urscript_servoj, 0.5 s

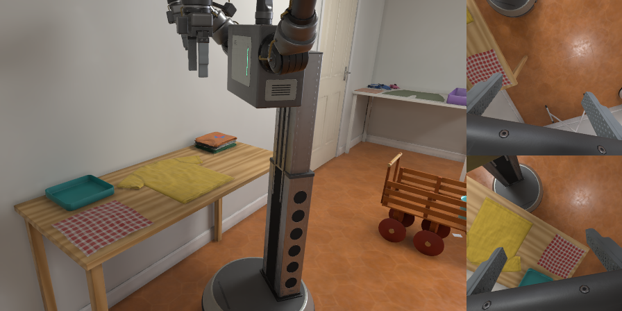R joints 137 7 -91 106 -60 51 -140, 338 34 625, -16 18 -97, 21 97 14, 110. L joints -9 137 24 118 -71 44 140, 384 423 593, 0 0 -100, 0 100 0, 110. Torso joints 904. Base. Camera 552 1235 692, -29 -89 -36, -95 30 3
servoj([2.3830, 0.1202, -1.5798, 1.8556, -1.0514, 0.8828, -2.4469]) # right
rq_move(0) # right
servoj([-0.1619, 2.3967, 0.4181, 2.0536, -1.2473, 0.7762, 2.4383]) # left
rq_move(0) # left
set_torso([0.904])
set_base([0.000, 0.000, 0.0000])

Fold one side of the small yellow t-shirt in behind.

servoj([2.0779, 0.2543, -1.4661, 1.8982, -1.0642, 0.7338, -2.2165]) # right
servoj([-0.1616, 2.3976, 0.4187, 2.0538, -1.2474, 0.7770, 2.4390]) # left
set_base([0.000, 0.000, 0.0002])
